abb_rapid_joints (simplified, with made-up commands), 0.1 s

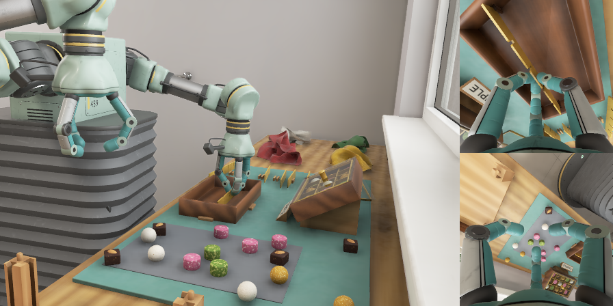R joints 121 84 -97 124 -125 137 81, 318 -420 230, 0 1 -100, 0 100 1, 44, tips 0 -30 132, 26 15 132, -26 15 132. L joints 72 15 -75 99 121 -127 120, 459 14 53, -3 -1 -100, -99 10 3, 3, tips 0 9 147, 8 -5 146, -7 -5 147. Torso joints 319. Base. Camera 676 -999 384, -22 95 -22, 97 23 4
T_ROB_R: MoveAbsJ [121.0,83.9,-96.8,124.2,-125.0,136.9,81.0], v10, fine, tool0;
T_ROB_R: g_MoveTo 43.9;
T_ROB_R: Set_thumb [0.0,-30.2,132.5];
T_ROB_R: Set_index [25.8,15.0,132.3];
T_ROB_R: Set_middle [-25.8,15.0,132.3];
T_ROB_L: MoveAbsJ [72.0,15.0,-74.9,98.9,120.9,-127.2,119.7], v10, fine, tool0;
T_ROB_L: g_MoveTo 2.5;
T_ROB_L: Set_thumb [0.0,9.4,146.8];
T_ROB_L: Set_index [8.1,-5.4,145.9];
T_ROB_L: Set_middle [-6.9,-5.2,146.8];
Set_torso [318.8];
Set_base [0.0,0.0,0.0];

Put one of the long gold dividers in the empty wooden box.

T_ROB_R: g_MoveTo 44.3;
T_ROB_R: Set_thumb [0.0,-30.5,132.7];
T_ROB_R: Set_index [25.6,14.9,132.4];
T_ROB_R: Set_middle [-25.6,14.9,132.4];
T_ROB_L: MoveAbsJ [70.8,15.0,-74.9,98.6,119.4,-126.9,118.9], v50, fine, tool0;
T_ROB_L: g_MoveTo 0.0;
T_ROB_L: Set_thumb [0.0,3.2,143.7];
T_ROB_L: Set_index [6.1,-0.8,144.1];
T_ROB_L: Set_middle [-3.7,0.0,144.6];
Set_base [0.0,0.1,0.0];
